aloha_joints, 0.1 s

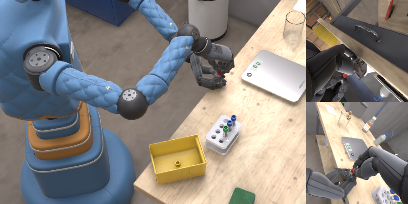R joints 100 44 -87 94 59 -73 60, 645 -236 90, 2 0 -100, 99 -10 2, 0, tips 17 41 122, 24 54 124, 6 55 124, -14 43 56. L joints 82 -7 -97 53 -3 2 -22, 658 -236 29, 88 -48 -3, 46 82 33, 0, tips 26 -49 119, 25 -58 122, 6 -30 79, -13 -46 116. Torso joints 305. Camera 314 -1375 1409, 5 62 -78, 98 -17 -7
[1.425, -0.131, -1.688, 0.919, -0.053, 0.036, -0.384, 0.00, 0.026, -0.049, 0.119, 0.025, -0.058, 0.122, 0.006, -0.030, 0.079, -0.013, -0.046, 0.116, 1.737, 0.765, -1.515, 1.647, 1.035, -1.282, 1.046, 0.00, 0.017, 0.041, 0.122, 0.024, 0.054, 0.124, 0.006, 0.055, 0.124, -0.014, 0.043, 0.056, 0.305]

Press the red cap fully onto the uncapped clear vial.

[1.434, -0.133, -1.697, 0.915, -0.047, 0.038, -0.377, 0.00, 0.026, -0.065, 0.110, 0.024, -0.046, 0.117, 0.006, -0.035, 0.088, -0.012, -0.037, 0.110, 1.710, 0.765, -1.531, 1.648, 1.024, -1.271, 1.053, 0.00, 0.021, 0.065, 0.110, 0.023, 0.041, 0.118, 0.006, 0.041, 0.117, -0.013, 0.043, 0.056, 0.304]
